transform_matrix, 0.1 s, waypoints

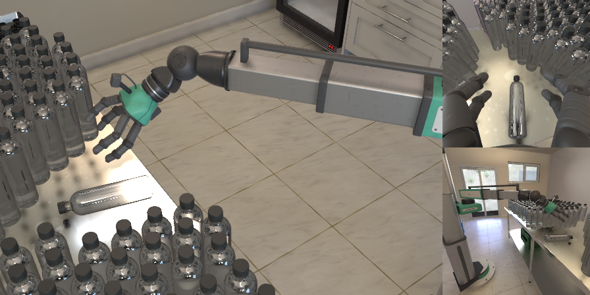R 346 -934 213, 59 -55 -59, -68 -73 0, 94, tips 18 -55 147, 18 55 147, -18 55 147, -18 -55 147. Camera 1026 -259 984, -66 -36 -66, -47 88 -1
matrix: 0.431 -0.681 0.592 0.346 -0.398 -0.732 -0.552 -0.934 0.810 0.003 -0.587 0.213; gripper: 0.094; thumb: 0.018 -0.055 0.147; index: 0.018 0.055 0.147; middle: -0.018 0.055 0.147; ring: -0.018 -0.055 0.147

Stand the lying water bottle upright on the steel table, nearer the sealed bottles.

matrix: 0.413 -0.689 0.595 0.346 -0.399 -0.725 -0.562 -0.934 0.818 -0.005 -0.575 0.170; gripper: 0.093
